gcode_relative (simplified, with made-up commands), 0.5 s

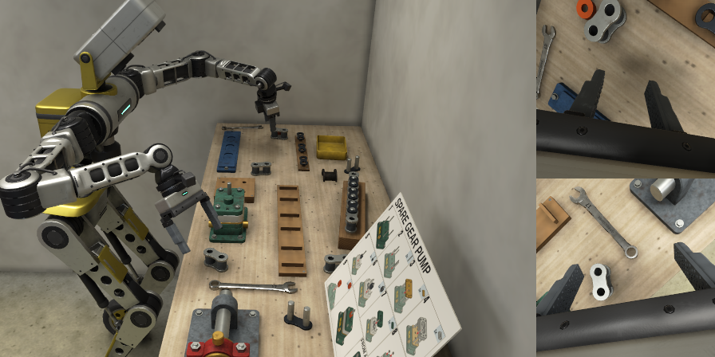R 415 -410 133, 52 -27 -81, -46 -89 0, 110. L 512 403 100, 7 38 -92, 42 -85 -32, 50. Base. Camera 642 -1411 826, -6 88 -47, 100 8 2

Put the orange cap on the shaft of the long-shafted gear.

T1 G91 G1 X0.0 Y0.0 Z0.0 A0.0 B0.0 C0.0 S110.0
T2 G91 G1 X20.7 Y107.4 Z-24.3 A-6.5 B-17.6 C41.5 S49.8
